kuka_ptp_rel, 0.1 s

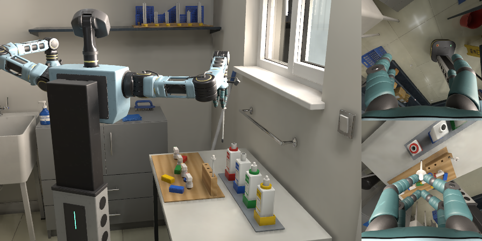R joints 87 101 -72 106 -84 105 7, 338 -507 392, 0 1 -100, -100 3 0, 5, tips 19 -11 130, 19 10 131, -19 4 130, -19 -6 130. L joints 28 112 -14 118 115 -95 111, 341 410 436, 0 0 -100, 0 -100 0, 112, tips 19 66 131, 19 -66 131, -19 -66 131, -19 66 131. Torso joints 833. Base. Camera -1424 -888 840, 91 30 -28, 31 -95 0

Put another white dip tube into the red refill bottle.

R: PTP_REL {A1 -0.57, A2 -1.56, A3 0.11, A4 -3.52, A5 -1.09, A6 -0.38, A7 -2.13}
R: GRIP(0.0)
L: PTP_REL {A1 0.14, A2 0.05, A3 -0.14, A4 0.04, A5 0.03, A6 0.03, A7 -0.03}
